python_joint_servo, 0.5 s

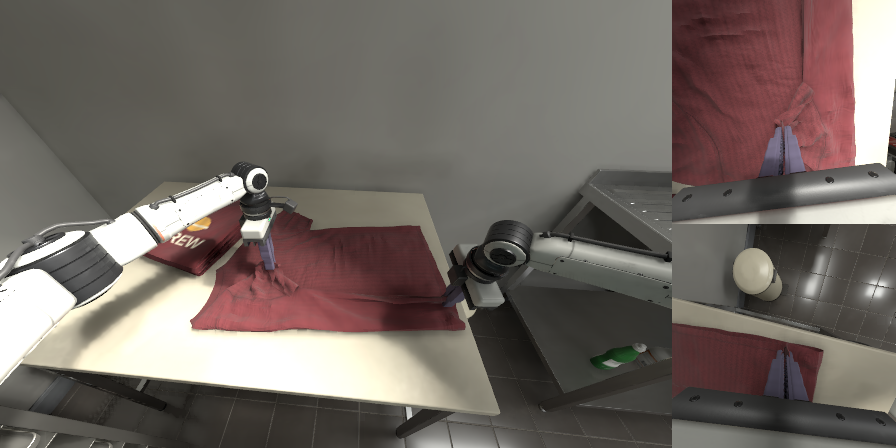R joints 72 60 -91 110 69 -72 -37, 449 -286 30, 15 0 -99, -99 0 -15, 3. L joints 72 24 -75 62 76 -95 126, 549 186 52, -13 0 -99, -99 0 13, 4. Torso joints 405. Base. Head 0 42. Camera 154 0 560, 74 0 -67, 0 -100 0
right.servo_j([1.259, 1.055, -1.592, 1.917, 1.200, -1.258, -0.646])
right.gripper.move(0.003)
left.servo_j([1.249, 0.413, -1.302, 1.078, 1.328, -1.651, 2.201])
left.gripper.move(0.004)
torso.move(0.405)
base.move(0.000, 0.000, 0.000)
head.move(0.000, 0.734)

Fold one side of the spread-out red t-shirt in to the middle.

right.servo_j([1.259, 1.055, -1.592, 1.916, 1.202, -1.258, -0.647])
right.gripper.move(0.000)
left.servo_j([1.241, 0.390, -1.306, 1.026, 1.318, -1.633, 2.174])
left.gripper.move(0.000)
